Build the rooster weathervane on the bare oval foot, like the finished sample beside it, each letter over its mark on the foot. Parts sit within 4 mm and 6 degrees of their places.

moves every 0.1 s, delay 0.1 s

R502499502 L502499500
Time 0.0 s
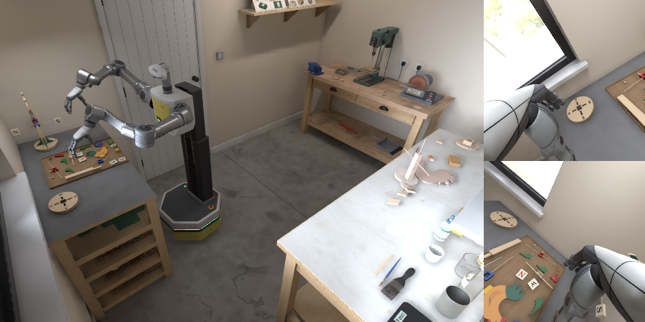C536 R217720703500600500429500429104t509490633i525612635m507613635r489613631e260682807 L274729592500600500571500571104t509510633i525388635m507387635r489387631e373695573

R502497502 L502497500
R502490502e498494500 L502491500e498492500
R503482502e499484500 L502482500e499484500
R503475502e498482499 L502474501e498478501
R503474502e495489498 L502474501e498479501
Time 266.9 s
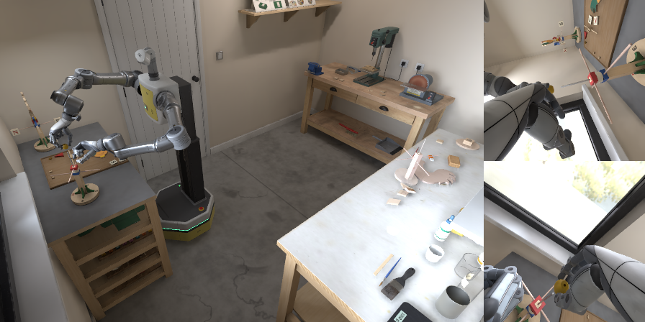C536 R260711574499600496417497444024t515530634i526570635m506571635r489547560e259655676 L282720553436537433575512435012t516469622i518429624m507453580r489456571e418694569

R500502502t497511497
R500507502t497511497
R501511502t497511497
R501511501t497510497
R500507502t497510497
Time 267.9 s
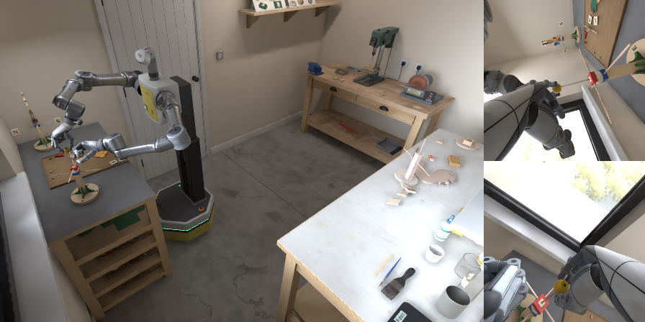C536 R260717574499600496417497444024t515530634i526570635m506571635r489547560e259658675 L282720553436537433575512435012t516469622i518429624m507453580r489456571e418694569

R501501502t497510498
Rt497511498
Rt497511497
Rt497511497
Rt497510497
Rt497510497
Rt496510497
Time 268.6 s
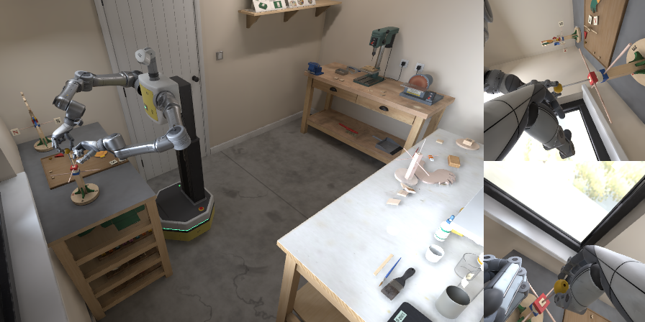C536 R261718574499600496417497444024t515530634i526570635m506571635r489547560e259658675 L282720553436537433575512435012t516469622i518429624m507453580r489456571e418694569

R500498503t496510497
Rt496510497
Rt496510498m501496499
Rt496510498
Rt496511498
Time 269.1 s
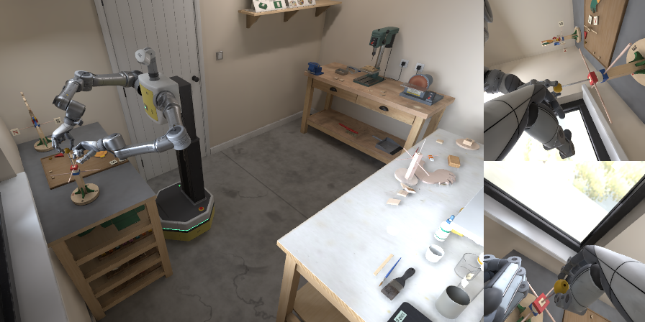C536 R260717574499600496417497444024t515530634i526570635m507571635r489547560e259658675 L282720553436537433575512435012t516469622i518429624m507453580r489456571e418694569

R500500502t496511497
R500504503t496511497
R500509503t496510497
R500515502t496510497
R500520501t496510497
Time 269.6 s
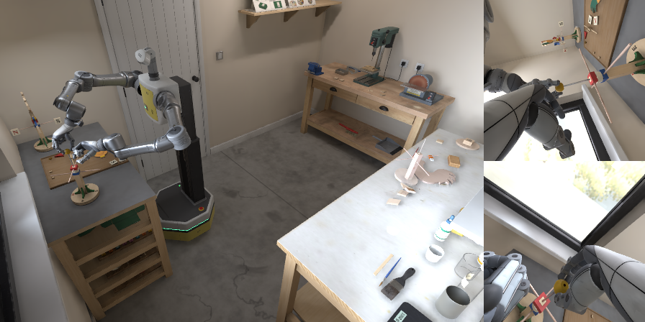C536 R260720574499600496417497444024t515530634i526570635m508571635r489547560e258660675 L282720553436537433575512435012t516469622i518429624m507453580r489456571e418694569

R501523502t496510497
R501523502t496510497
R500522502500500500500t496510497
R500522502t496510497
R500520502t496510497
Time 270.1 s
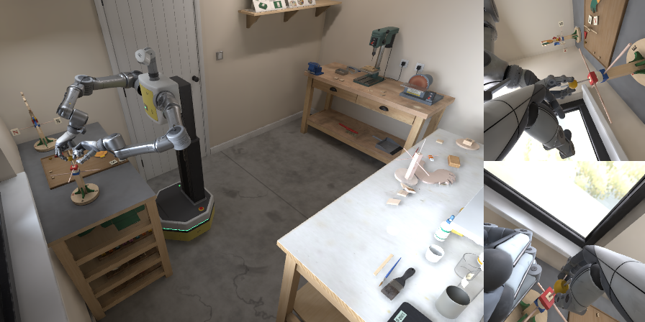C536 R260732574499600496417497444024t515530634i526570635m508571635r489547560e258667674 L282720553436537433575512435012t516469622i518429624m507453580r489456571e418694569

R500517502t496510497
R500513502t496510497
R501509502t496510498
R501505502t496510498
R501504502t496510498
